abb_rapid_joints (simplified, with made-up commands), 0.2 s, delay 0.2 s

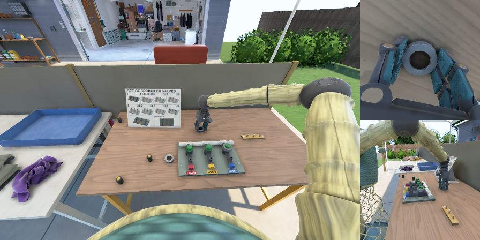R joints 106 35 55 97 -79 -64 -140, 782 -164 25, 0 0 -100, -26 97 0, 51. Torso joints 609. Base. Head 0 41. Camera 135 -1 666, 76 -1 -65, -1 -100 0
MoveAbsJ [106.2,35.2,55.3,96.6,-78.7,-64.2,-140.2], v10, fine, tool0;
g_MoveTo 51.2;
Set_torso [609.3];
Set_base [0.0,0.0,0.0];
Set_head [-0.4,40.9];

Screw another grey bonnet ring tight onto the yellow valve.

MoveAbsJ [110.2,38.6,56.2,103.3,-78.7,-66.8,-148.0], v300, fine, tool0;
g_MoveTo 45.4;
Set_base [-0.1,0.0,0.0];
